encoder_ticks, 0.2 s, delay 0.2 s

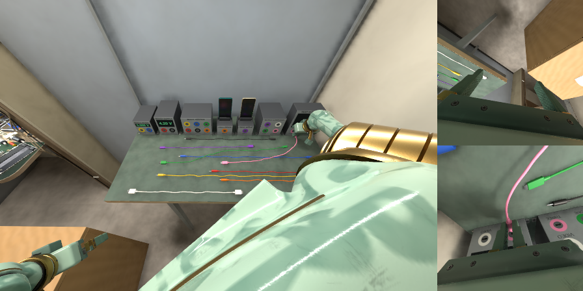R joints -20 53 27 61 76 -58 14, 253 -750 51, 32 -27 -91, 64 77 0, 11. L joints -1 24 -11 131 59 -116 53, 373 239 144, 40 -9 -91, 19 98 -1, 110. Torso joints 428. Base. Head -40 51. Camera 97 -49 659, 48 -40 -78, -64 -77 0
1826,2647,2360,2746,2908,1392,2212,11,2033,2324,1927,3536,2720,723,2652,110,428,0,0,2048,1597,2631

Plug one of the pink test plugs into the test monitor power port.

1869,2658,2339,2699,2918,1391,2183,0,2033,2324,1927,3536,2720,723,2652,110,428,0,0,2048,1598,2631
